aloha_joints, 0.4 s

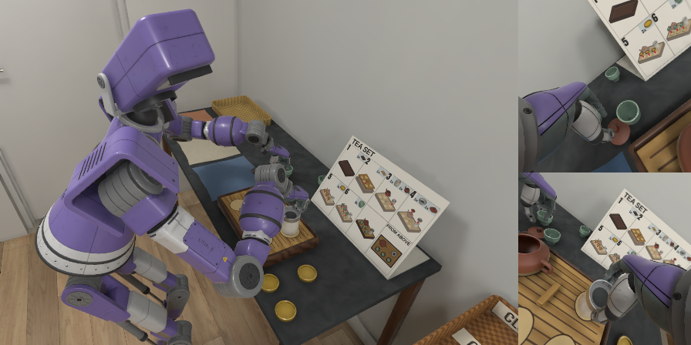R joints 63 19 -54 111 20 -87 41, 488 14 884, 0 0 -100, 94 33 0, 57, tips 16 10 125, 23 82 125, 6 82 125, -10 43 56. L joints 44 48 -25 102 30 -67 38, 532 314 831, 0 0 -100, -99 -16 0, 15, tips 15 -25 124, 15 -68 125, 6 -44 75, -10 -40 66. Torso joints 440. Base. Camera 185 -762 1636, 19 79 -59, 98 -21 3
[0.762, 0.838, -0.430, 1.779, 0.521, -1.170, 0.655, 0.16, 0.015, -0.025, 0.124, 0.015, -0.068, 0.125, 0.006, -0.044, 0.075, -0.010, -0.040, 0.066, 1.107, 0.336, -0.937, 1.937, 0.355, -1.524, 0.722, 0.60, 0.016, 0.010, 0.125, 0.023, 0.082, 0.125, 0.006, 0.082, 0.125, -0.010, 0.043, 0.056, 0.440, 0.000, 0.000, 0.000]

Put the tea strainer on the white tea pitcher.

[0.762, 0.839, -0.430, 1.779, 0.521, -1.170, 0.655, 0.17, 0.015, -0.025, 0.124, 0.015, -0.068, 0.125, 0.006, -0.044, 0.074, -0.010, -0.040, 0.066, 1.106, 0.336, -0.936, 1.939, 0.356, -1.524, 0.722, 0.63, 0.015, 0.008, 0.125, 0.024, 0.084, 0.126, 0.006, 0.084, 0.126, -0.010, 0.042, 0.056, 0.440, 0.000, 0.000, 0.000]
